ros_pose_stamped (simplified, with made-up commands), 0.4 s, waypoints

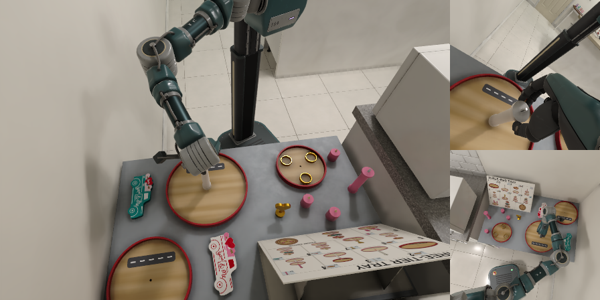R 394 -481 930, 1 0 -100, -88 48 0, 33, tips 15 19 125, 24 68 126, 6 66 126, -10 40 66, -21 39 59. Base. Camera 791 -610 1579, -51 27 -81, 50 87 -3
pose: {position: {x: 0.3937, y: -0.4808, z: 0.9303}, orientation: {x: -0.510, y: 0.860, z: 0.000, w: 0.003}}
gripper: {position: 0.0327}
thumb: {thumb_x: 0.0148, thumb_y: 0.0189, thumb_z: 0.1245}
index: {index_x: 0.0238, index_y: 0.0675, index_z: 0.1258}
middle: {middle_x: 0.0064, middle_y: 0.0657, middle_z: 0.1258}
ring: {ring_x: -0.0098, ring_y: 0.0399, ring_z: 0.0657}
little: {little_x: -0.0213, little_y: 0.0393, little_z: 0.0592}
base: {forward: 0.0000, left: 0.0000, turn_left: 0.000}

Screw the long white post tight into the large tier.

pose: {position: {x: 0.3944, y: -0.4818, z: 0.9293}, orientation: {x: -0.325, y: 0.946, z: 0.001, w: 0.001}}
gripper: {position: 0.0171}
thumb: {thumb_x: 0.0148, thumb_y: 0.0253, thumb_z: 0.1235}
index: {index_x: 0.0237, index_y: 0.0619, index_z: 0.1249}
middle: {middle_x: 0.0064, middle_y: 0.0626, middle_z: 0.1246}
ring: {ring_x: -0.0098, ring_y: 0.0409, ring_z: 0.0614}
little: {little_x: -0.0215, little_y: 0.0404, little_z: 0.0549}
base: {forward: 0.0000, left: 0.0001, turn_left: 0.000}
